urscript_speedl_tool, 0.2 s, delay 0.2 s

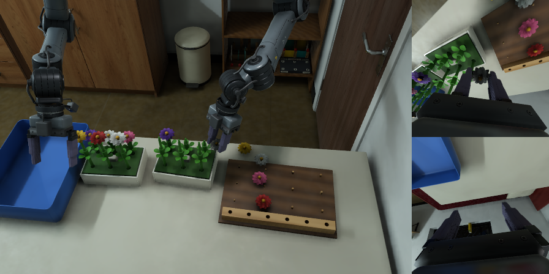R -445 746 574, -7 82 -57, 99 0 -12, 94. L -8 853 702, -25 94 -23, 68 0 -73, 38. Base. Camera 1787, -4 76 65, 100 5 0

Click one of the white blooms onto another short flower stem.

speedl(in_tool([0.000, 0.000, 0.000, 0.00, 0.00, 0.00]), a=5) # right
rq_move(0) # right
speedl(in_tool([-0.098, -0.185, 0.021, 0.20, -0.01, 0.48]), a=5) # left
rq_move(159) # left
set_base([0.000, 0.000, 0.00])
